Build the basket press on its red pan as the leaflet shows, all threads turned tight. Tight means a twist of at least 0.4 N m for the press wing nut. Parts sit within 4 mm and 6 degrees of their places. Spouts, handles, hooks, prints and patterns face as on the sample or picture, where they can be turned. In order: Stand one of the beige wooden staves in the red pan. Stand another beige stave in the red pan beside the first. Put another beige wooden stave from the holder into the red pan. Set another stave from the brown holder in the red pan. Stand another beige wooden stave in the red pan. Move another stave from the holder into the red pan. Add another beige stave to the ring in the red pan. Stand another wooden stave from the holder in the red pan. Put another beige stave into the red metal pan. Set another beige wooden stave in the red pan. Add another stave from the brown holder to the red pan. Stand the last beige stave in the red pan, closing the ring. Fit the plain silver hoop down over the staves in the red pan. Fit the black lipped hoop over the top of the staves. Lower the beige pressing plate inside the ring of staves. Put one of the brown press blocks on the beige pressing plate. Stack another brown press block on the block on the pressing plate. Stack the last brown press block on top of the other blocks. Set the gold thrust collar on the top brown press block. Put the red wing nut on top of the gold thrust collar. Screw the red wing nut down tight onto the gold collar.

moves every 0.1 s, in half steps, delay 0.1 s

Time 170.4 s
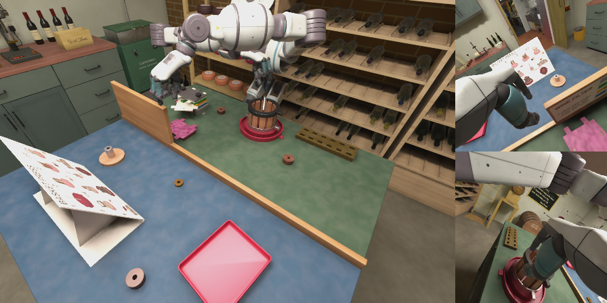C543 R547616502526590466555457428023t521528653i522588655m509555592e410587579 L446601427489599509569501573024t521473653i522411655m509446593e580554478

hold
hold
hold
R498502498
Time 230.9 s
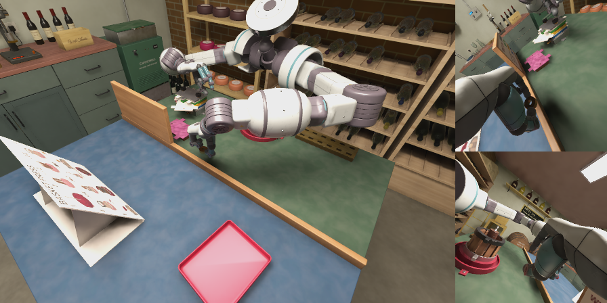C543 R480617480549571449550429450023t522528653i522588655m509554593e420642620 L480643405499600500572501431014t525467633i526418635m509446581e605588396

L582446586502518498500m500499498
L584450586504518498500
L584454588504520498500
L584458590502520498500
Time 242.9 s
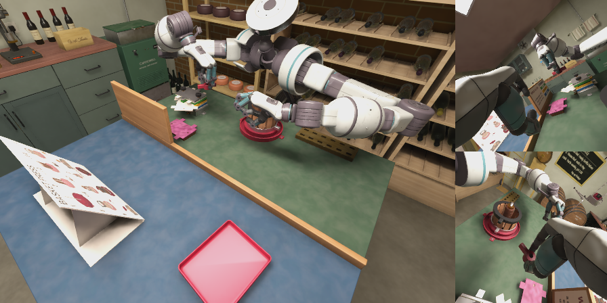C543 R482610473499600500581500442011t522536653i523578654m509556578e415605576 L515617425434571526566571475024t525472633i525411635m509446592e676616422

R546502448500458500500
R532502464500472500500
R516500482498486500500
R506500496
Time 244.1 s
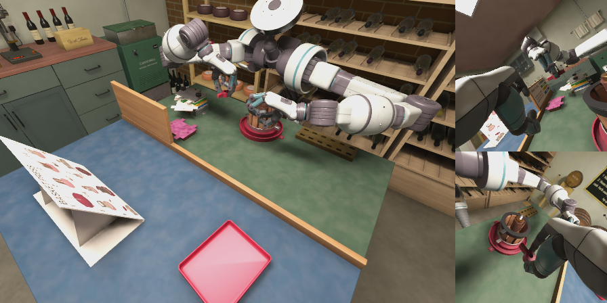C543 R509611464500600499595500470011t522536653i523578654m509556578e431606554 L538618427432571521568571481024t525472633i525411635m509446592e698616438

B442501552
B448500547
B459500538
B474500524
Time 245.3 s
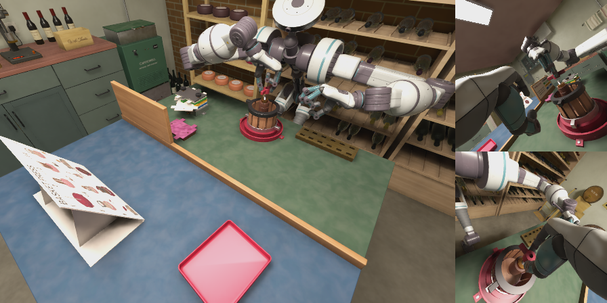C543 R545610470499600499599500485011t522536653i523578654m509556578e454606546 L580617438430570510570571492024t525472633i525411635m509446592e736616472

hold
hold
hold
R500502500498500498500
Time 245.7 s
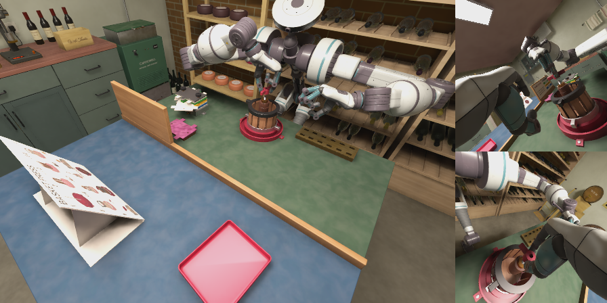C543 R545611470500600499599500485011t522536653i523578654m509556578e454606546 L579617438430570510570571492024t525472633i525411635m509446592e736616472

R496506496498500496500
R496510496498500496500
R498512498
R500512500
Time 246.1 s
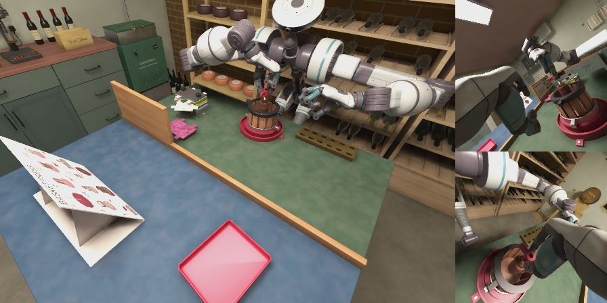C543 R545613469502600497599498485011t522536653i523578654m509556578e454609547 L579617438430570510570571492024t525472633i525411635m509446592e736616472

R500510500
R500510500
R500512500
R500512500
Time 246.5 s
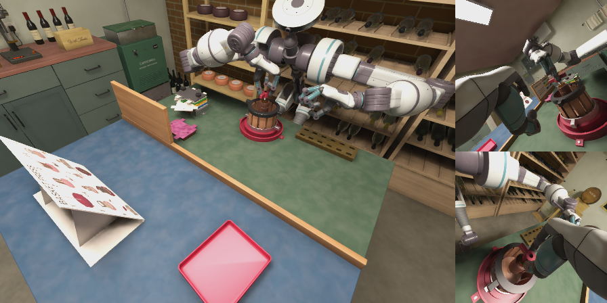C543 R545615469502600497599498485011t522536653i523578654m509556578e453610547 L579617438430570510570571492024t525472633i525411635m509446592e736616472

R500512500
hold
R500498500
hold
hold
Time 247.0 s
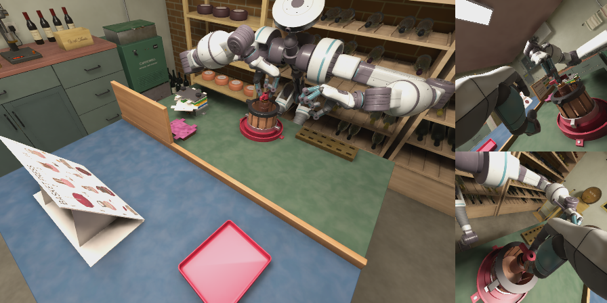C543 R545616469502600497599498485011t522536652i523578654m509556578e454611547 L579617438430570510570571492024t525472633i525411635m509446592e736616472

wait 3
R498500502500502500500
R498500502500516500500
R498500500500530500500
R498500500500538500500
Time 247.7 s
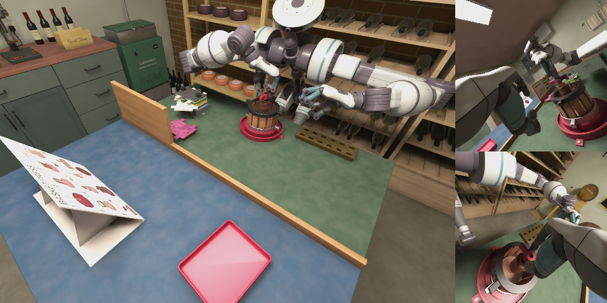C543 R545616469501600497597498475011t521536652i523578654m509556578e452611550 L579617438430570510570571492024t525472633i525411635m509446592e736616472

R498500502498540500500
R498500502498540500500
R498502500500538500500t503512498i502488497e484476532
R498502500500538500500t501504499i501496499
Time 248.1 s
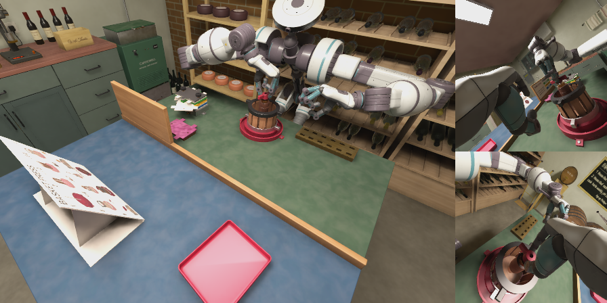C543 R545616469501600497586498449011t521536652i523578655m509556578e449607556 L579617438430570510570571492024t525472633i525411635m509446592e736616472

R498500500498540500500t500499500i500501500
R498502500498540500500
R498502500500536500500t500499500i499500500
R500500502502524500500t501499500i500501500
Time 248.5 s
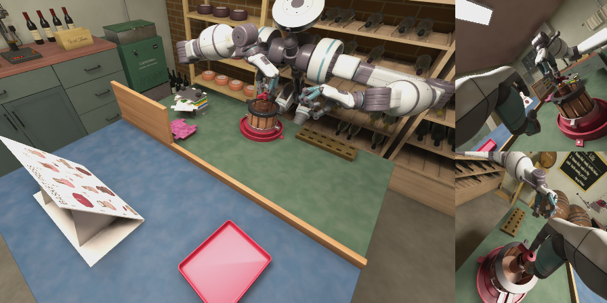C543 R544616469500600497569498428014t521534653i523580655m509556578e447602560 L579617438430570510570571492024t525472633i525411635m509446592e736616472

R500500502502510500500t501497500i500503500
R500500502502502500500t501493500i499508499m500499504
R498498502t500490500i498512499m500498509
R498494504492500492500t500488501i498512500m500498509
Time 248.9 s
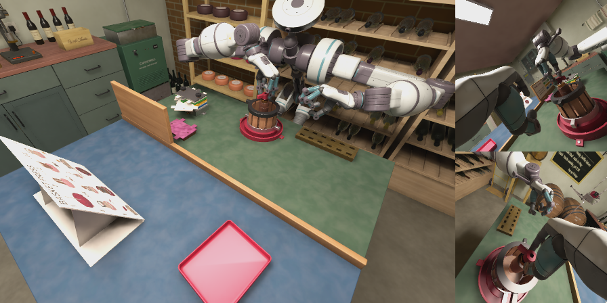C543 R544616470500600498566499425020t522530653i523586654m509555580e447601561 L579617438430570510570571492024t525472633i525411635m509446592e736616472

R496492506482500484500t500492501m500499509
R494494508476500478500m500500506e478546554
R492492508476498478500t500499500
R494492506476498478500m499501502
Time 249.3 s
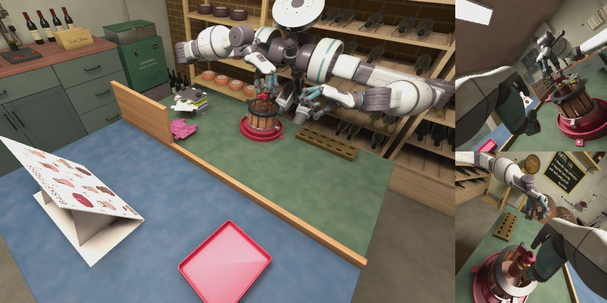C543 R544614471513598484565479427034t521520654i521595655m509554592e443609570 L579617438430570510570571492024t525472633i525411635m509446592e736616472

R494494508476500480500
R490496524484500486500
R490498540
R522498546
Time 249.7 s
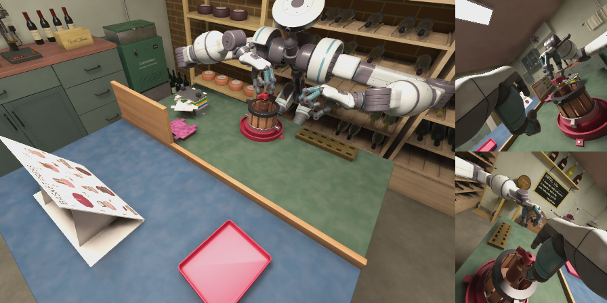C543 R543613475522594473562465430034t522521653i521596655m508555592e440617581 L579617438430570510570571492024t525472633i525411635m509446592e736616472

R558500540502498500500e500486492
R582500512e510480452
R586500484502496500500e520480424
R576500456e528484410
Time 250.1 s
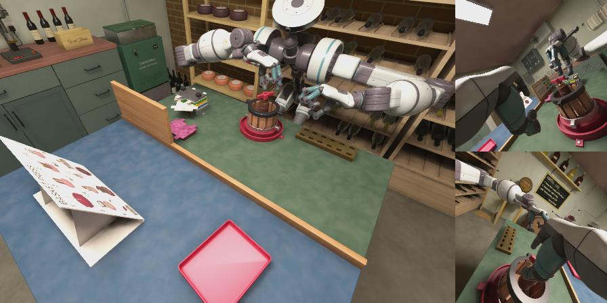C543 R557613478523594474563465431034t522520653i521596655m508555592e442614573 L579617438430570510570571492024t525472633i525411635m509446592e736616472

R560502436500498500500e532492410
R538500422498498500500e534494420
R514500416
R476498420498498500500
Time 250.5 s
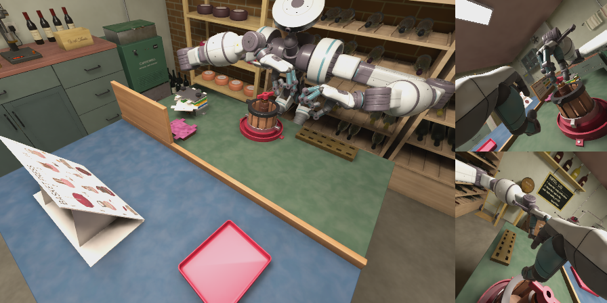C543 R566613463523594474565466432034t522520653i521596655m508555592e449612556 L579617438430570510570571492024t525472633i525411635m509446592e736616472

R442502434
R420500462500498498500
R416500490500498498500
R424498512498496500500e478514550
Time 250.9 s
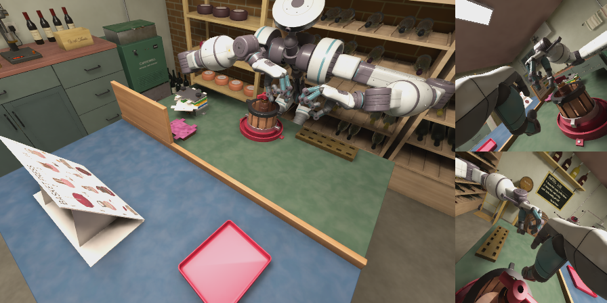C543 R554613454524594475566466433034t522520653i521596655m508555592e449615556 L579617438430570510570571492024t525472633i525411635m509446592e736616472

R434500528e476508558
R452500556500498500500e474508568
R474502578500496500500e476508572
R512502582t500497500e484502552
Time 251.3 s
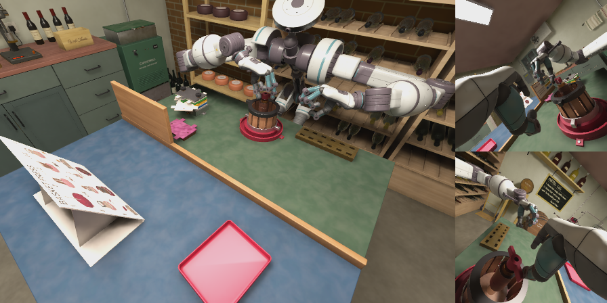C543 R542613465524594475567465435033t521522653i521596655m508555592e443618572 L579617437430570510570571492024t525472633i525411635m509446592e736616472

R550500568502496500500e494492518
R578502530502496500500e508488472
R586500488502494500500e520482436
R568500448t502499500e530488416
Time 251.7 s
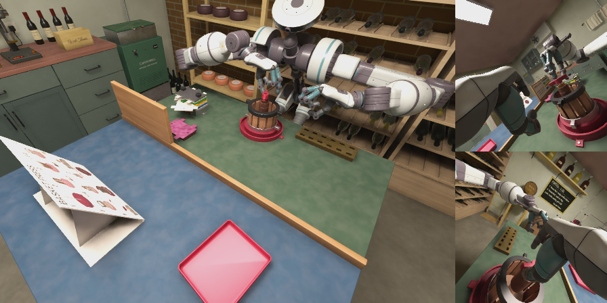C543 R555613472525594476569465437037t520518653i521596655m508555592e444616569 L579617438430570510570571492024t525472633i525411635m509446592e736616472

R536502424500496500500t503501500e532500420
R488502420500496500500e520510452
R450500434500496500500t501504500e508514482
R420502470498496500500t496502500e492520522
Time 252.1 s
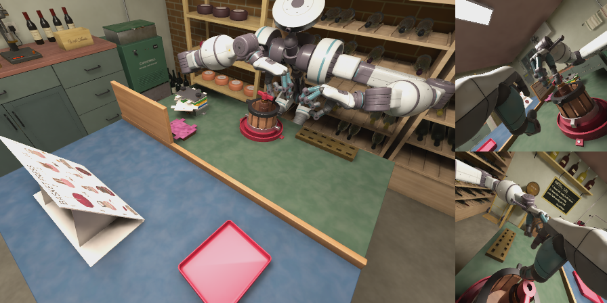C543 R556613458525594477571466438033t527521653i521596655m508555592e448616558 L580617438430570510570571492024t525472633i525411635m509446592e736616472

R410504508498496498500t494499500e478526554
R428502550498496498500t494497500e472520574
R462502580500496500500
R514500584500496502500t498496500
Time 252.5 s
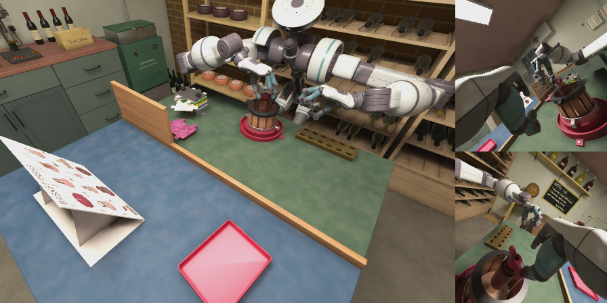C543 R542613465527594477573465441032t520522653i521596655m508555592e443620570 L579617438430570510570571492024t525472633i525411635m509446592e736616472

R552502568500496500500
R578502528500494500500t501497500e508488474
R584502488502494500500t503497500e518482440
R566500448
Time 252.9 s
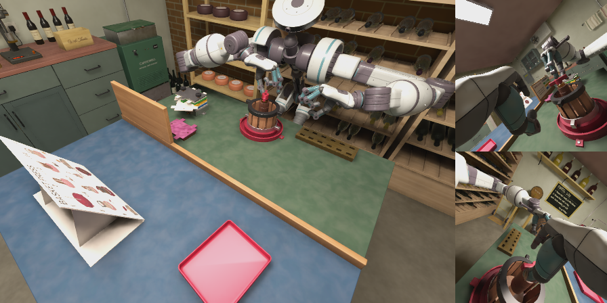C543 R555614472527594478575465443037t518517653i521596655m508555592e444618567 L579617438430570510570571492024t525472633i525411635m509446592e736616472

R536502424502496500500t504501501
R498500424t503504501
R470500438498498498500t500505500
R456500460498498498500
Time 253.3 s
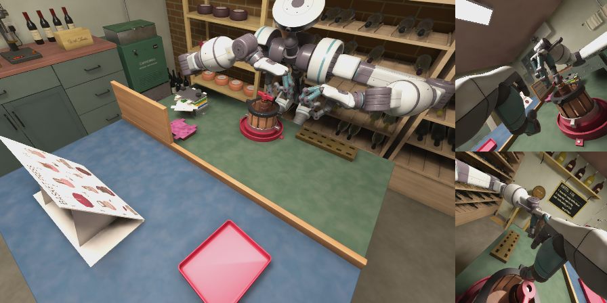C543 R559614460527594480576466444036t525519654i521596655m508555592e449618556 L580617438430570510570571492024t525472633i525411635m509446592e736616472

R458502478t496501500
R474502490498498500500t496500500
R490502496t496499500
Rt497498500
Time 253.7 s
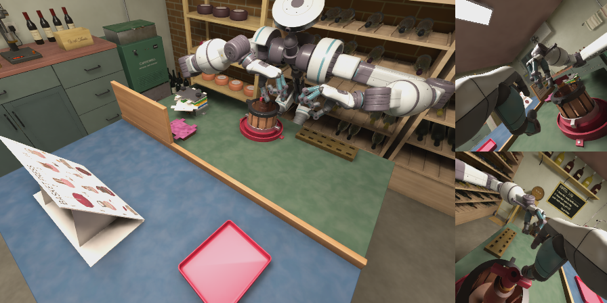C543 R552614456528594479576465446032t522523653i521596655m508555592e449621556 L579617438430570510570571492024t525472633i525411635m509446592e736616472

Rt498497500
R496500500
R486500502t499497500e496496508
R472502504500498500500t499496500e490498520
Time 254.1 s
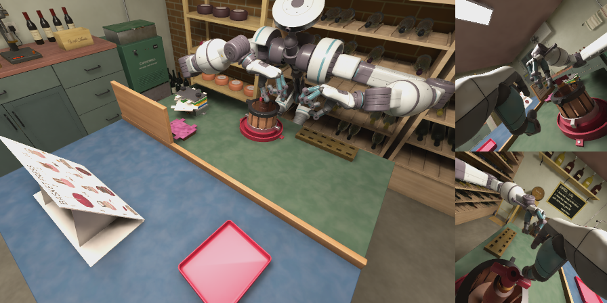C543 R551614456528594479576465446033t521522653i521596655m508555592e449621557 L579617438430570510570571492024t525472633i525411635m509446592e736616472

R460502516e488504528
R454502530500498500500e482512542
R462502556500496500500e478512556
R480500576t500497500
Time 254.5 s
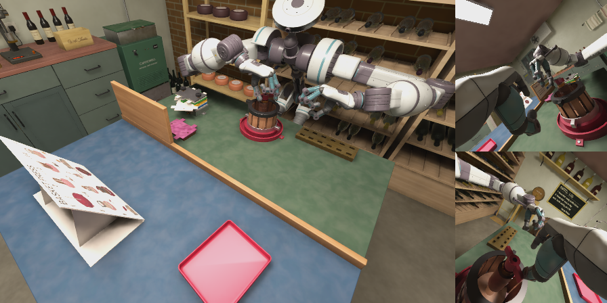C543 R544614460528594479577465447034t520520653i521596655m508555592e447621562 L579617438430570510570571492024t525472633i525411635m509446592e736616472

R518500578500496500500
R552500566500496500500t501497500
R578500530502496500500t502498500e508488474
R584500490502496500500t503499500e518482444
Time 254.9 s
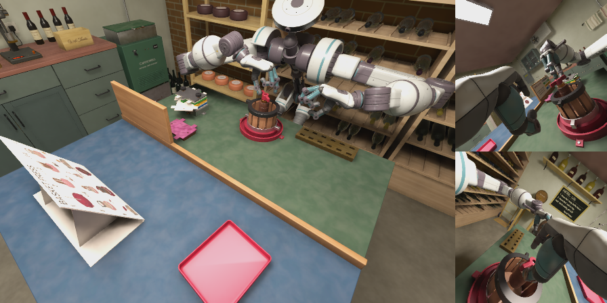C543 R551614475528594479579465449038t519517653i521596655m508555592e444622570 L579617438430570510570571492024t525472633i525411635m509446592e736616472

R566502450502494500500t504501500e530486422
R536502424t504503500e532496424
R492502420500496498500t502505500e526506446
R452502430t499505499
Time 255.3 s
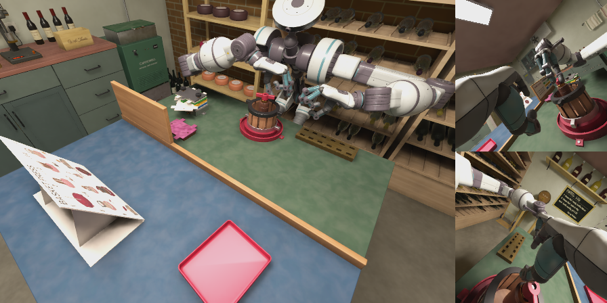C543 R560614462529594482580466451035t527519653i521596655m508555592e450620555 L580617438430570510570571492024t525472633i525411635m509446592e736616472

R420502464498496500500t495502499
R410504504498494500500t494499500
R428502546t495496500e474516562
R460502576500496500500t496496500e470510574
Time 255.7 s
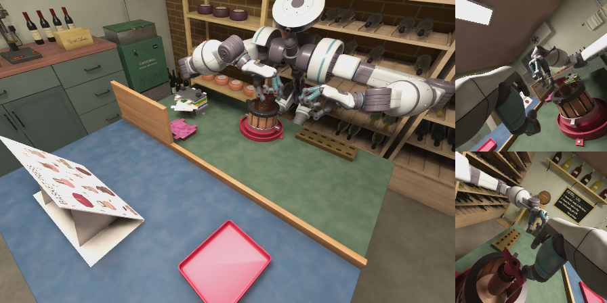C543 R546614459529594482582466454031t522524653i521596655m508555592e449623558 L579617437430570510570571492024t525472633i525411635m509446592e736616472

R506500584500496500500t498496500e478502558
R544500572500496500500t500496501e490498528
R574502536502496500500e504494484
R582500498502496500500t503498501e518488448
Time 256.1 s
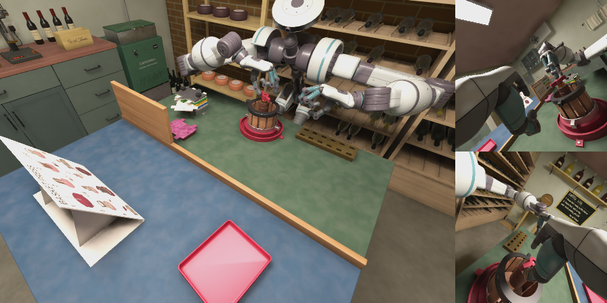C543 R551614475530594482583465456036t518518653i521596655m508555592e445624568 L579617438430570510570571492024t525472633i525411635m509446592e736616472

R570502456502494500500e530490424
R544500428t504502500e534496424
R500502420500496498500t503504500e528504444
R458502426498496498500e518510468
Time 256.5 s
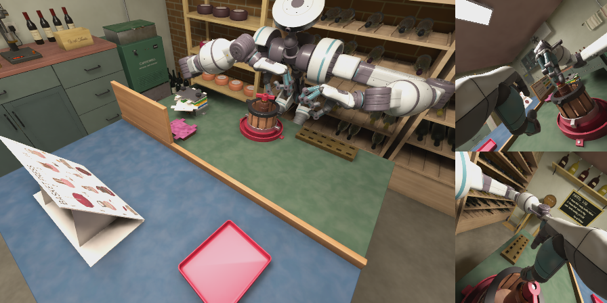C543 R560614464530594485584466458035t526519654i521596655m508555592e451622553 L580617438430570510570571492024t525472633i525411635m509446592e736616472

R424502458498496500500t496501500e498516506
R410504492498496500500t492497500e484516534
R414506526498496500500t487487501
R430510548498496500500t484475503
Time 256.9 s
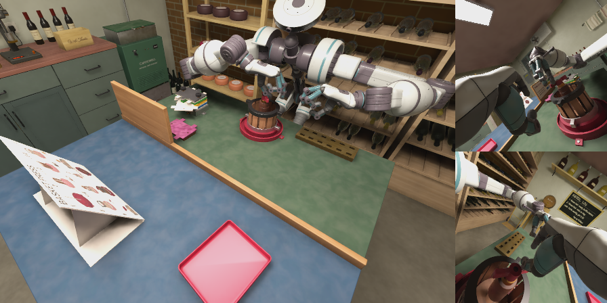C543 R549614461531594485585465460007t531548648i521596655m508555592e449625557 L581617438429570510570571492024t525472633i525411635m509446592e736616473

R454504558500496502500t483463504
R478512556500496502500t486456505
R500516540t493460503
R510504522502500502500t504497501
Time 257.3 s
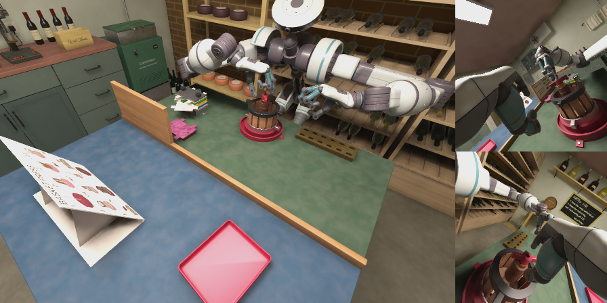C543 R542615471531594484586465462047t514508653i521596655m508555592e445627567 L579617438430571510570571492024t525472633i525411635m509446592e736616472

R514500508506512508500t507511501e494466508
R512504500510526516500t507514501
R508504498512534520500
R506506496514536520500
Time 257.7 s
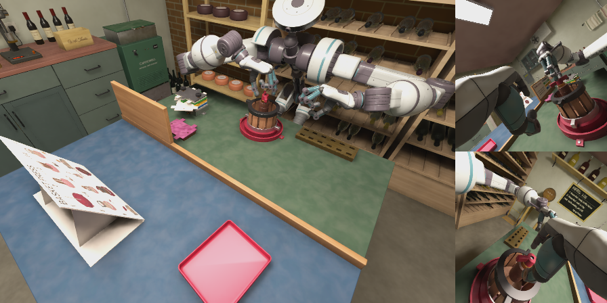C543 R545616472520597487581476447036t521519654i521596655m508555592e444618567 L579617438430570510570571492024t525472633i525411635m509446592e736616472

R506506494514538520500
R506506492514536520500
R506506492516536518500
R504506494516534516500
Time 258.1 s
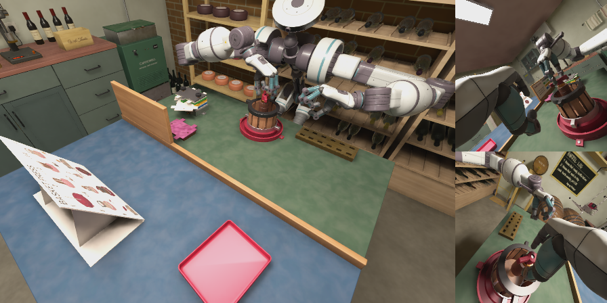C543 R545617471506600493569491428035t521520654i521596655m508555592e445607565 L579617438430570510570571492024t525472633i525411635m509446592e736616472

R502504496510522510500
hold
hold
hold
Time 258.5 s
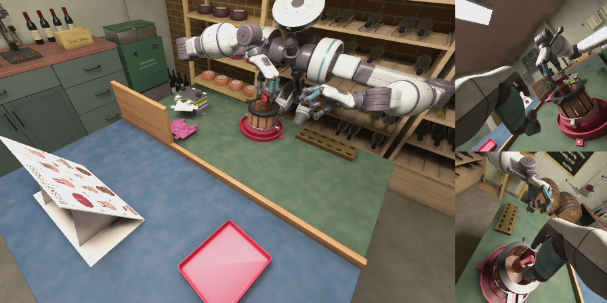C543 R545618470500600499559500420035t521520654i521596655m508555592e447600561 L579617438430570510570571492024t525472633i525411635m509446592e736616472

R496498498500516500500e498482508
R494498494500532500500
R494496496500540500500
R498498500500540500500
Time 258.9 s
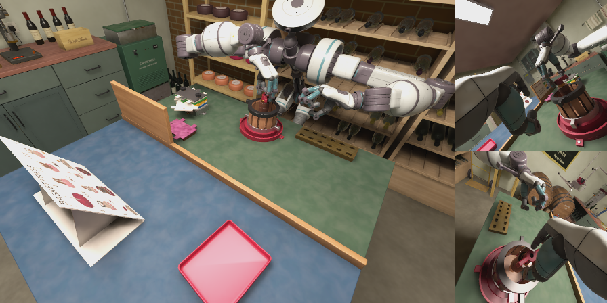C543 R544618470500600499544500410035t521520654i521596655m508555592e447596562 L579617438430570510570571492024t525472633i525411635m509446592e736616472

R500500500500540502500
R500500500498540502500
R498500500498542502500
R496500498500540500500t502502500i499497500e510466492
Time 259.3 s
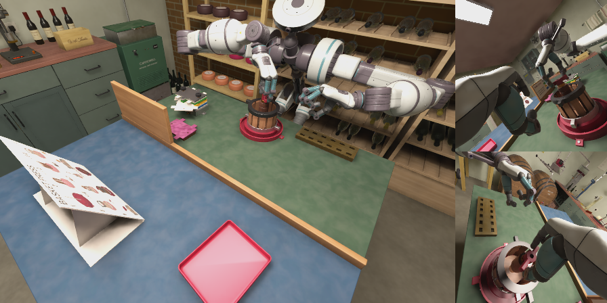C543 R545618470499600499521499402036t518519653i523596655m508555592e448591562 L580617438430570510570571492024t525472633i525411635m509446592e736616472

R498500500500500500500t505506499i498494499m501500498
Rt507510499i498490499m501500496
Rt507511499
Rm500500496
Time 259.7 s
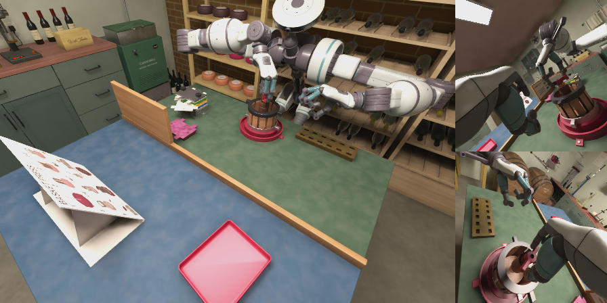C543 R545618470500600499519499402034t517521653i523595655m509555589e448590561 L579617438430570510570571492024t525472633i525411635m509446592e736616472

Rt505510499m500500496
Rm500500496
R496500500500496500500t505507500i500493499m500500499
R496498500500486500500t505498501i499502500m500499503
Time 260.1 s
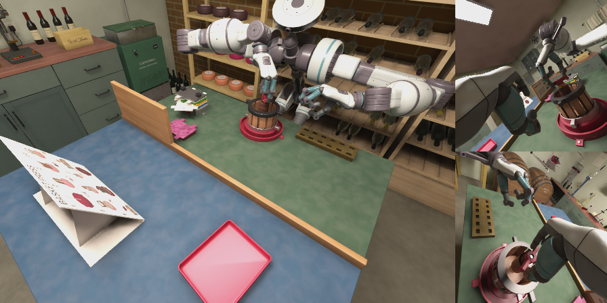C543 R545618470500600499520499402033t517521653i523595655m509555585e448590562 L579617438430570510570571492024t525472633i525411635m509446592e736616472

R498490500500474500500t504489501i499511500m500500507
R498478500502466500500t502487500i498513499m500500507
R496456502502472500500t501488499i499512499
R494430506t500494500i499505500
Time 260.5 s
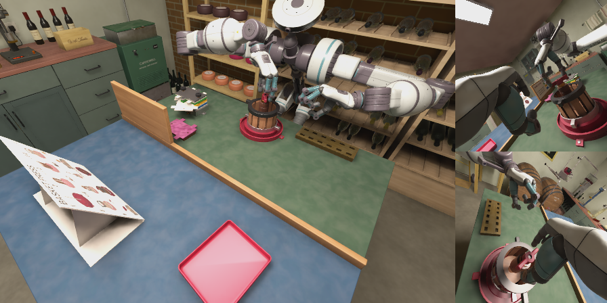C543 R544613470500600499539499408051t521509653i521607654m509554592e447592562 L579617438430570510570571492024t525472633i525411635m509446592e736616472

R478420520t500498500i500501500
R456430538500500500500
R438446550t500501500e480486564
R434456552e478492570
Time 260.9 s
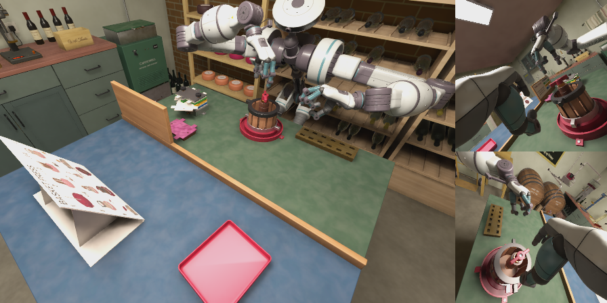C543 R537599477499600499541499409054t521507653i521608654m509555593e445588570 L580617438430570510570571492024t525472633i525411635m509446592e736616472

R444464544e482496560
R460474532e486500546
R476484518e494496526
hold
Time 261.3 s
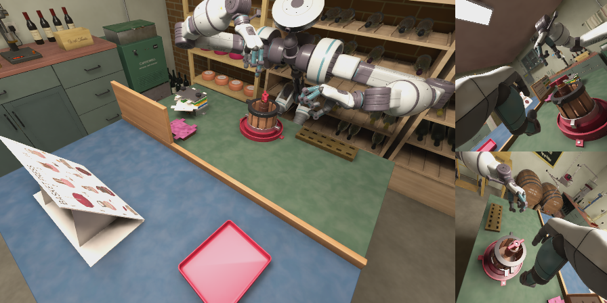C543 R528593484500600499541499409053t521508653i521608654m509555593e442587580 L579617438430570510570571492024t525472633i525411635m509446592e736616472

R498498502
hold
R500500500
hold
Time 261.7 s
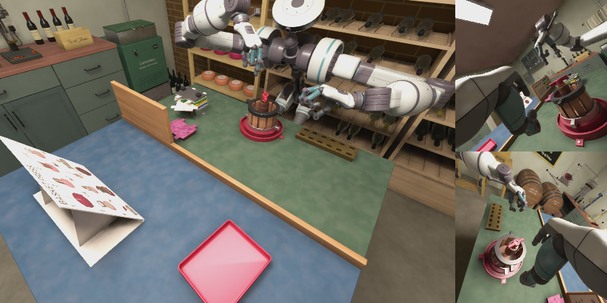C543 R527593484499600499540499409053t521508653i521608654m509555593e442587580 L579617438430570510570571492024t525472633i525411635m509446592e736616472

hold
hold
hold
hold
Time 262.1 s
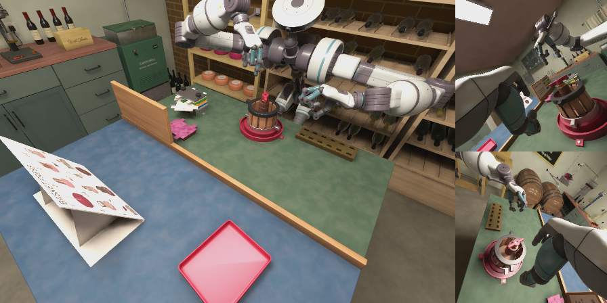C543 R527593484499600499540499409053t521508653i521608654m509555593e442587580 L579617438430570510570571492024t525472633i525411635m509446592e736616472

hold
hold
hold
hold
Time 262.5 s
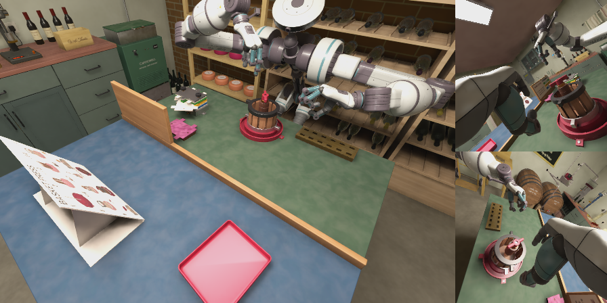C543 R527593484499600499540499409053t521508653i521608654m509555593e442587580 L579617438430570510570571492024t525472633i525411635m509446592e736616472

done
